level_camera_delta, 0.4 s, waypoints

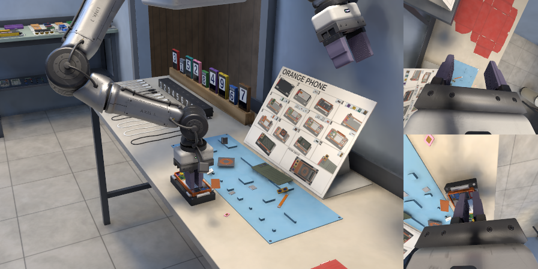R -23 583 1002, 0 100 0, -90 0 -43, 12. L 304 204 844, 37 83 -42, -76 1 -65, 63. Base. Camera 645, 0 41 91, 100 0 0

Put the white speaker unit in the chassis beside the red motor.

R509498538515552503515 L500500500 B500500500
